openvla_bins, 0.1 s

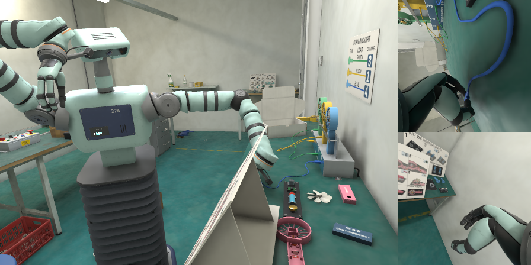R -350 -68 601, 6 96 27, 5 27 -96, 35, tips 12 15 104, 18 63 106, 4 63 105. L 207 183 1056, -54 60 59, -57 26 -78, 2, tips 14 -28 91, 16 -48 92, 6 -37 54. Base. Camera 485, -7 -96 -27

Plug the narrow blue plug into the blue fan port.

128 128 128 128 128 128 112 128 128 128 128 128 128 128 128 128 127 122 126 128 128 128 1 128 128 128 128 128 128 128 128 128 128 128 128
